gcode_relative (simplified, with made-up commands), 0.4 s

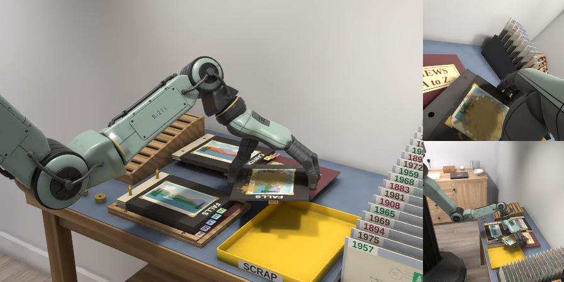R 692 264 74, 6 -8 -100, 95 -30 8, 115, tips 21 -27 139, 27 138 142, 6 138 143, -16 138 139. Base. Camera 394 -822 666, 14 90 -41, 99 -17 -2

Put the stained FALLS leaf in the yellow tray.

G91 G1 X5.5 Y-46.8 Z0.2 A-0.9 B-1.2 C-16.5 S115.2
M100 (thumb) -1.3 -0.6 -0.4
M100 (middle) 0.0 0.6 -1.3
M100 (ring) -0.7 -1.3 1.3
